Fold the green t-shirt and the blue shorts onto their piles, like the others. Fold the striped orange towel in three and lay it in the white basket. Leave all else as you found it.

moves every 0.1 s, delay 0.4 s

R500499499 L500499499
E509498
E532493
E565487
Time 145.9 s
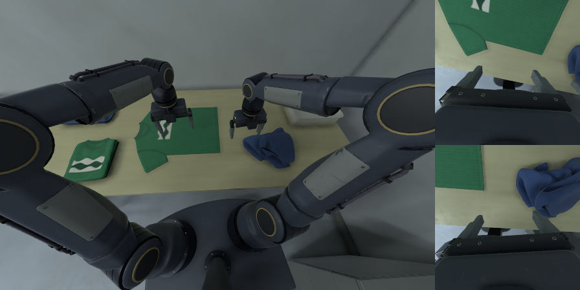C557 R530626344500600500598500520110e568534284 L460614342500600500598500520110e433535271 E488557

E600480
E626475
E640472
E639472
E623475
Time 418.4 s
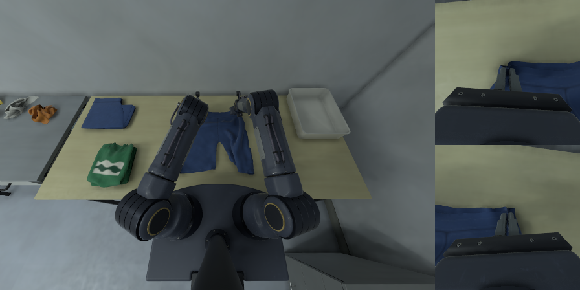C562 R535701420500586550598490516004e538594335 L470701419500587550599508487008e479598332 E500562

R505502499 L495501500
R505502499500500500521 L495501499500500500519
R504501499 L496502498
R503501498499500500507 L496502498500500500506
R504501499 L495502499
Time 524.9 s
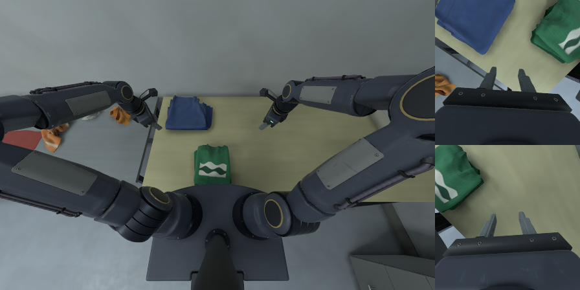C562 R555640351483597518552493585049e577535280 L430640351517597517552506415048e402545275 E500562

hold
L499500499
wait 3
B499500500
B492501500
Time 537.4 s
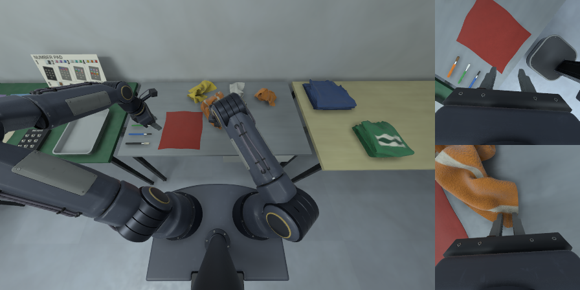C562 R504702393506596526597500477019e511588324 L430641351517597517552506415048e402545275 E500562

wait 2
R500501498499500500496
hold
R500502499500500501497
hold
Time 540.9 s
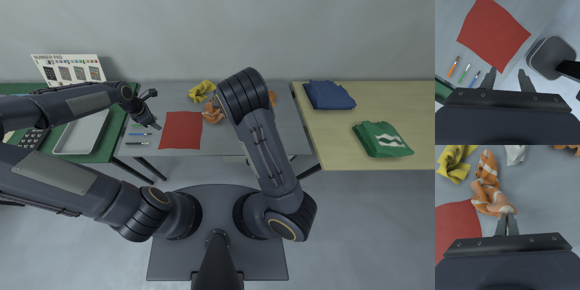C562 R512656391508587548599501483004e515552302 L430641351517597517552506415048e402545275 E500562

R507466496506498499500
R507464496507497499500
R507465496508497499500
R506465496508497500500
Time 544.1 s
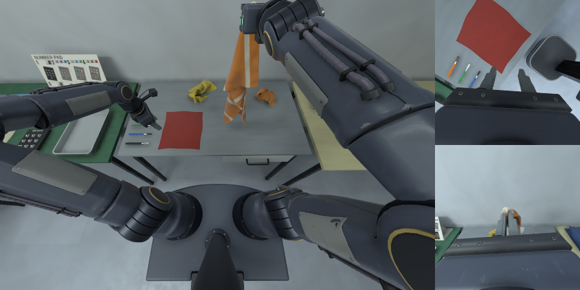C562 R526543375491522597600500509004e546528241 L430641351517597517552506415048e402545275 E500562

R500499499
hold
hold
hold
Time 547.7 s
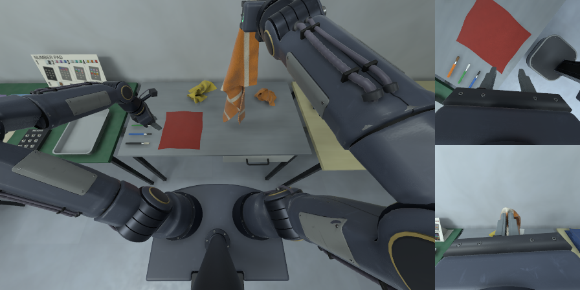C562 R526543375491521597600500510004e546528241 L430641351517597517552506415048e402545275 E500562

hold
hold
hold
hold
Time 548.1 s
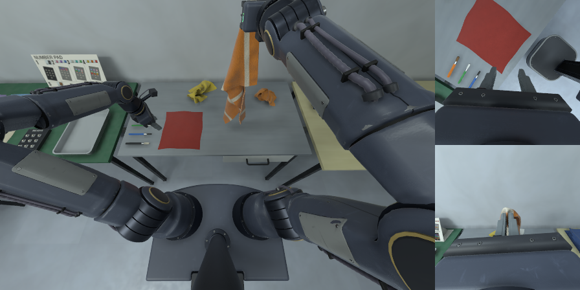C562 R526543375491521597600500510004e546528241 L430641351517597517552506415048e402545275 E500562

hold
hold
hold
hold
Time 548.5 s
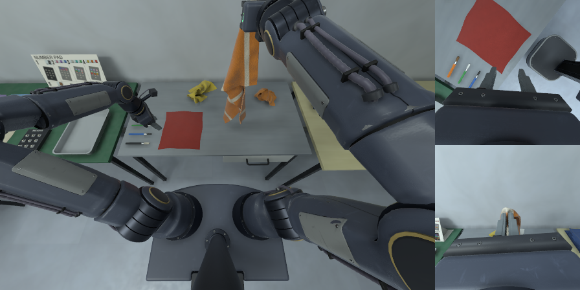C562 R526543375491521597600500510004e546528241 L430641351517597517552506415048e402545275 E500562

hold
hold
hold
hold
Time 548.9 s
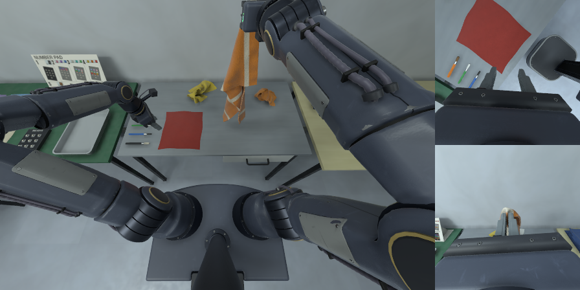C562 R526543375491521597600500510004e546528241 L430641351517597517552506415048e402545275 E500562

hold
hold
hold
hold
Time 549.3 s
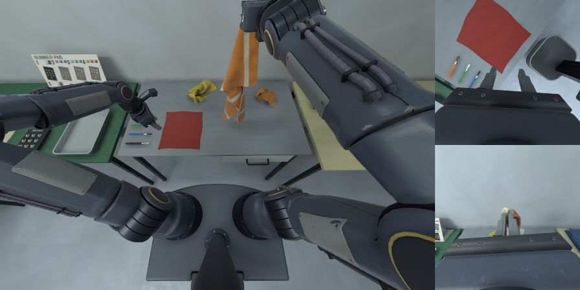C562 R526543375491521597600500510004e546528241 L430641351517597517552506415048e402545275 E500562

hold
hold
hold
hold
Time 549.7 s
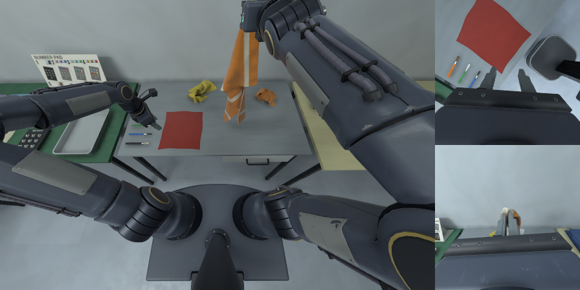C562 R526543375491521597600500510004e546528241 L430641351517597517552506415048e402545275 E500562

hold
hold
hold
hold
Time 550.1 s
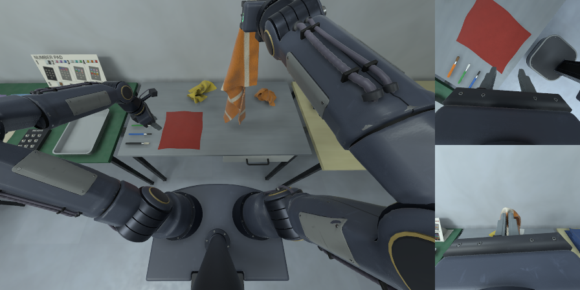C562 R526543375491521597600500510004e546528241 L430641351517597517552506415048e402545275 E500562

hold
hold
hold
hold
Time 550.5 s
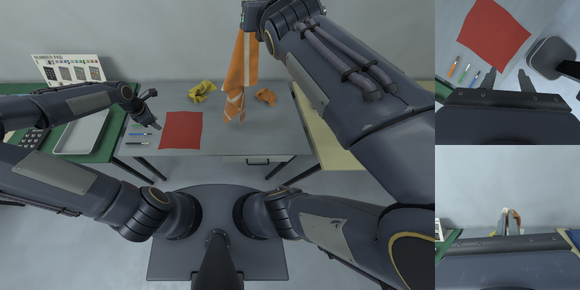C562 R526543375491521597600500510004e546528241 L430641351517597517552506415048e402545275 E500562

hold
hold
hold
hold
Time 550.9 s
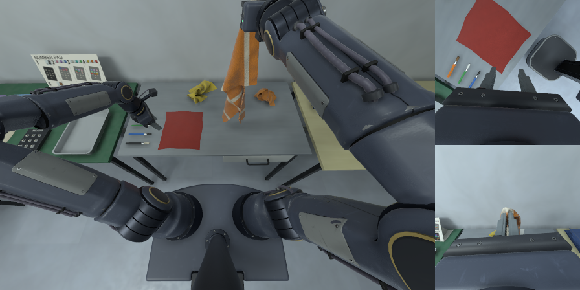C562 R526543375491521597600500510004e546528241 L430641351517597517552506415048e402545275 E500562

hold
hold
hold
hold
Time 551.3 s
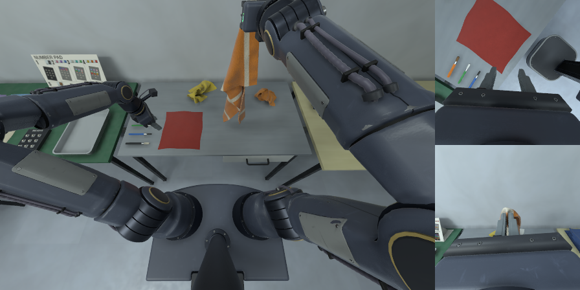C562 R526543375491521597600500510004e546528241 L430641351517597517552506415048e402545275 E500562

hold
R500499500499501502500 L502497500502499499500
R498499503499502505500 L502495502503498499503
R497498506498503508500 L503492503505497498500
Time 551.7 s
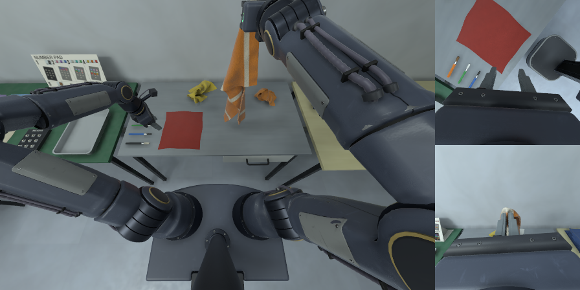C562 R526543375491521597600500510004e546528241 L430641351517597517552506415048e402545275 E500562

R496498508497504511500 L505490504507496497500
R495498508497504512500 L507489505508495496500
R495498507498504512500 L508489505508495496500
R495498507497505512500 L507490505508495496500
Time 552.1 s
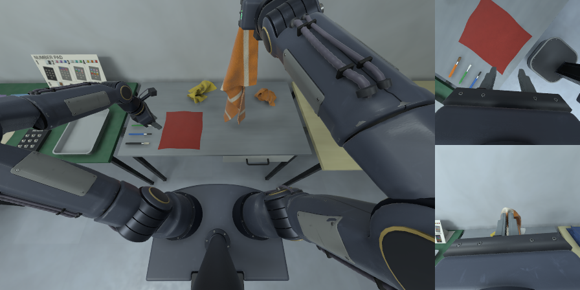C562 R525543377492522597600507507004e543528243 L431639352518596522554509416048e403544273 E500562

R495497508497505512500 L508489506508495496500
R496498508497505512500 L508490505508495497500
R496499508497505512500 L509490505508495497500
R495499508497505512500 L510490505508495496500
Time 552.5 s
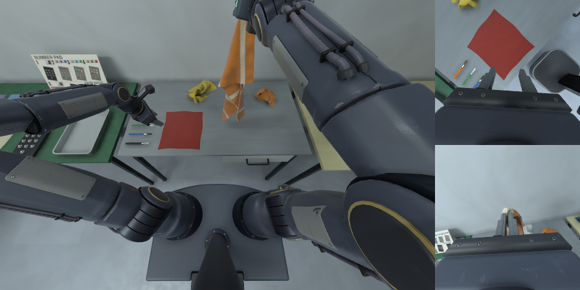C562 R522542381495525597597524499004e538528247 L433635354522592534561515422051e405541269 E500562

R496498508497505512500 L511489506508495496503
R496498508497505512500 L511489505508495497500
R496499507497505512500 L511489505508496497500
R496499507497505512500 L512490505508496496500
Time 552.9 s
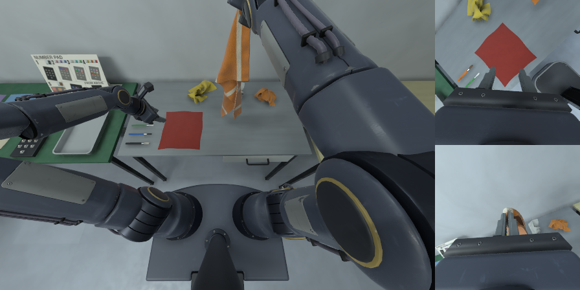C562 R520542385497529596592539491004e533528251 L437631357523586546567520428051e408539266 E500562

R496498507497504511500 L511490505507495496500
R496499508497505512500 L512490504507495496500
R497499508497505512500 L512490504508496497500
R497499507498505512500 L512491504508496496500
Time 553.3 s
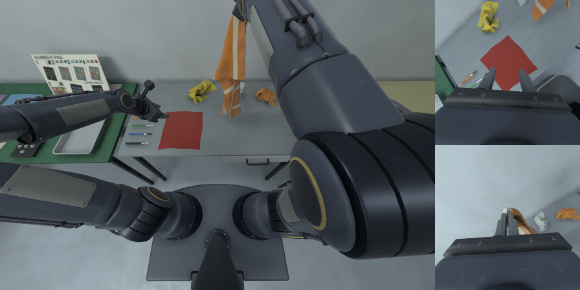C562 R518542389499533594583553482004e529529256 L441627360524579557573524436054e410537263 E500562

R497498506499505512500 L513491504507497495500
R497499506499505512500 L513492504506498494503
R498499506499505512500 L513492504506499493500
R498499505499505511500 L513493503506499493500
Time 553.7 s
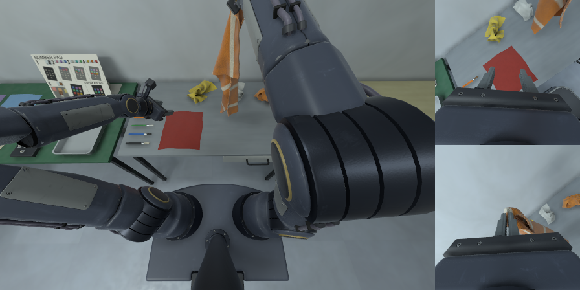C562 R516542393499537593571566474004e526531261 L446623362524571566578526443054e413536262 E500562

R498499505499506512500 L513492503506499493504
R497498506499506512500 L514492503506499493500
R498499506499505512500 L514492503505499493500
R498499506499505512500 L516492503505499493500
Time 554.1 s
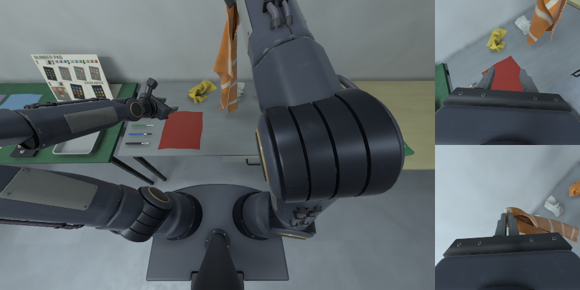C562 R514542396500539592557576468004e523532264 L451620364529562573582523448057e412536262 E500562

R498499505499506512500 L517492503506499493500
R498498505499506512500 L517492503506499493500
R498499505499505512500 L517492504506499493503
R498499506499505512500 L517492504506499494500
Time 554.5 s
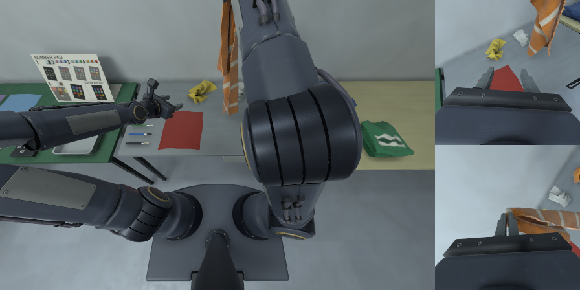C562 R513542399500541591541584463004e520534268 L456617366534553578585518451059e410538264 E500562

R498499505499505512500 L517493503506499494500
R498499505498506512500 L518493503506499493500
R498499505499506512500 L519492503506499493500
R498499506499505511500 L518492504506499493500
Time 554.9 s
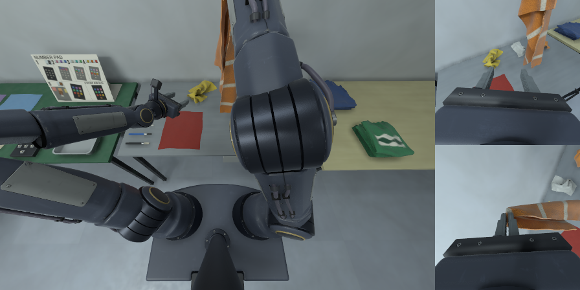C562 R511541401500542591523588459004e517536272 L463614368537543582587514453059e409539268 E500562

R498499505499505512500 L519492503506499493500
R498499505499506512500 L520493503506499493500
R498499505499506512500 L520493503506499494504
R499499505499505512500 L520493503506499493500
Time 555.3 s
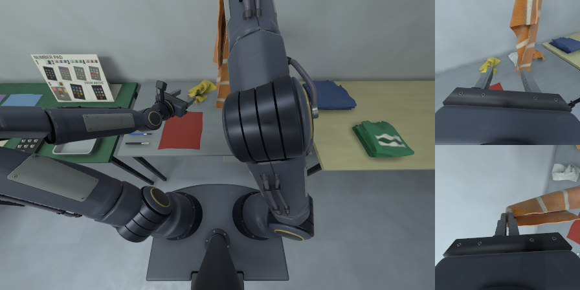C562 R510541404500544590505590456004e516538276 L470611369539532586589509456062e407541275 E500562

R499499505499505512500 L520493503505499493500
R499499504499504510500 L517494502504499494500
R499499502500503507500 L512495501504500496500
R500499500500502504500 L507497500
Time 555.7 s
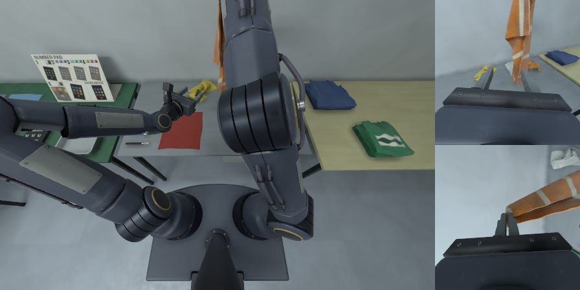C562 R509542407500546589486588454004e515540281 L478608371541521589591504458062e407545284 E500562

L503498499
hold
hold
hold
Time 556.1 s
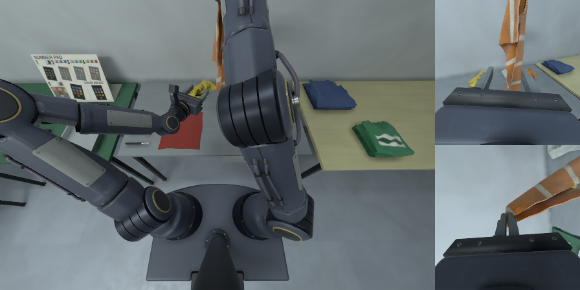C562 R508542408499547588475585455004e514541283 L483607372541514590591500458062e407548290 E500562

hold
hold
hold
hold
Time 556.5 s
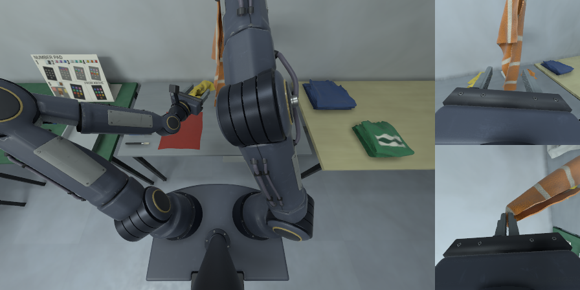C562 R508542409499547588474585454004e514541283 L483607372541514590591500458066e407548290 E500562

hold
hold
hold
hold
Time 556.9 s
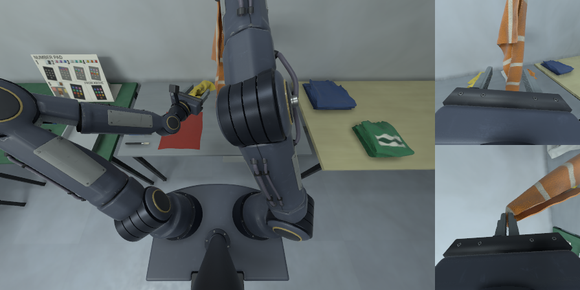C562 R508542409499547588474585454004e514541283 L483607372541514590591500458066e407548290 E500562

hold
hold
hold
hold
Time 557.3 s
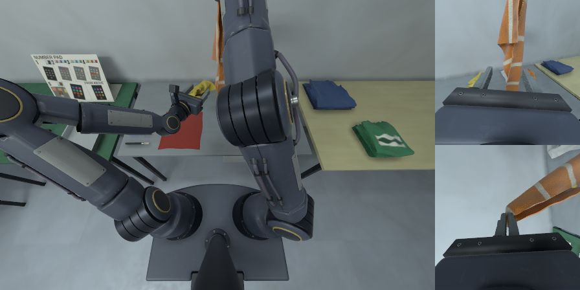C562 R508542409499547588474585454004e514541283 L483607372541514590591500458066e407548290 E500562

hold
hold
hold
hold
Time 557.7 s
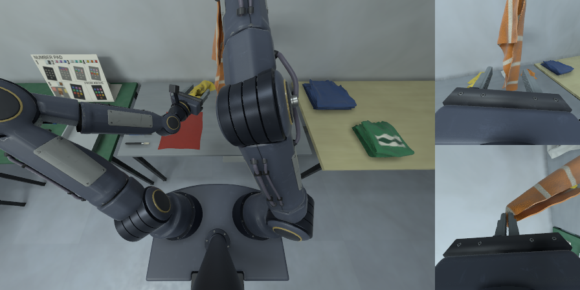C562 R508542409499547588474585454004e514541283 L483607372541514590591500458066e407548290 E500562

hold
hold
hold
hold
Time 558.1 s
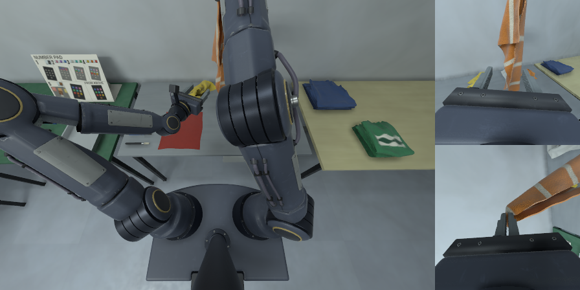C562 R508542409499547588474585454004e514541283 L483607372541514590591500458066e407548290 E500562

hold
hold
hold
hold
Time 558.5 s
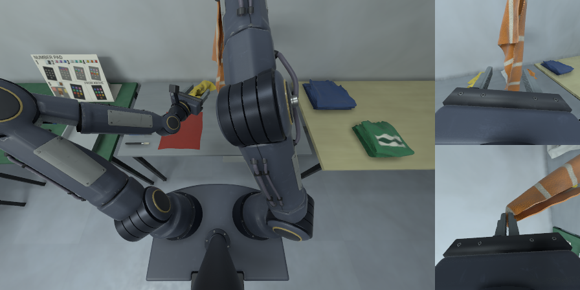C562 R508542409499547588474585454004e514541283 L483607372541514590591500458066e407548290 E500562

hold
hold
hold
hold
